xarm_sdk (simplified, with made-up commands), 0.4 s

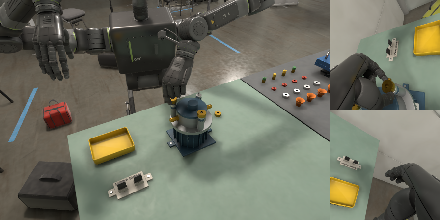R 435 -250 1129, 0 0 -100, 100 0 0, 96, tips 15 -12 123, 21 106 124, 4 106 125, -13 107 122, -28 104 102. L 479 52 985, 0 0 -100, -75 66 0, 13, tips 15 -28 124, 15 -66 125, 6 -45 62, -10 -43 56, -22 -42 51. Base. Camera 1037 -51 1417, -76 10 -65, 17 98 -5
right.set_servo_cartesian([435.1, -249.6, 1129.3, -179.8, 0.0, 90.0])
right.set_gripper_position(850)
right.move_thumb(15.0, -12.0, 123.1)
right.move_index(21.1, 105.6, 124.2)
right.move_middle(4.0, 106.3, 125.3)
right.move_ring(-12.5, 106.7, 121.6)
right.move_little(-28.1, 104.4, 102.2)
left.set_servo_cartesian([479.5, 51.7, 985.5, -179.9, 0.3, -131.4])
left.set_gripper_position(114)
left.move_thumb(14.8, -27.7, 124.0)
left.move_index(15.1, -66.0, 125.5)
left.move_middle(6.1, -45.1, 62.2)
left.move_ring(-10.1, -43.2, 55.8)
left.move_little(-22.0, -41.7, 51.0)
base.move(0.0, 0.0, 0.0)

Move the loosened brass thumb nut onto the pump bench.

right.set_servo_cartesian([435.3, -249.8, 1129.2, -179.9, 0.0, 90.0])
right.move_thumb(14.9, -12.0, 123.1)
left.set_servo_cartesian([479.0, 57.1, 1002.6, -180.0, 0.2, -130.3])
left.set_gripper_position(0)
left.move_thumb(15.8, -39.1, 121.2)
left.move_index(16.5, -56.1, 123.0)
left.move_middle(6.1, -44.3, 62.8)
left.move_ring(-10.2, -43.5, 55.5)
left.move_little(-21.5, -41.3, 51.1)
base.move(0.1, 0.0, 0.0)
